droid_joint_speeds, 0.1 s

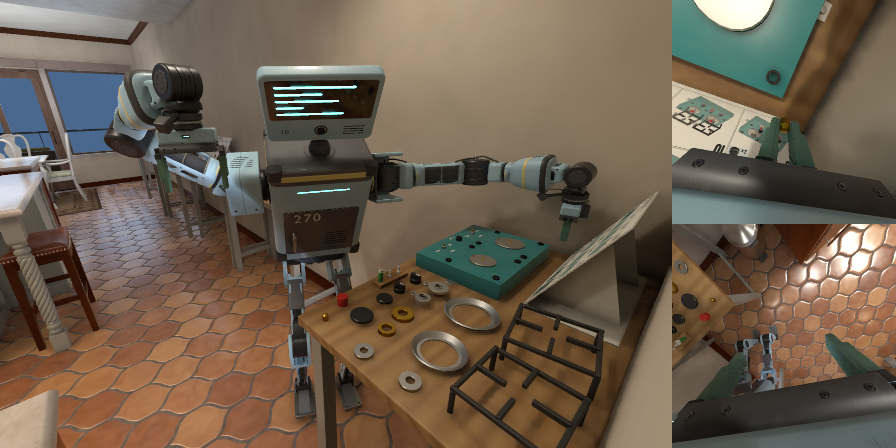R joints 8 123 57 107 -49 106 -134, 374 -325 1196, 0 0 -100, 0 -100 0, 110. L joints 127 86 -92 58 82 -96 8, 363 769 939, -6 7 -100, -60 79 9, 14. Torso joints 383. Base. Camera 1092 -161 1343, -92 20 -35, 22 98 -2

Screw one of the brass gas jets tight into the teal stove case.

[0.00, 0.00, 0.00, 0.00, 0.00, 0.00, 0.00, 0.00, 0.00, -0.01, 0.02, -0.01, -0.01, -0.02, 0.00, 1.00, 0.000, 0.000, 0.000, 0.00]
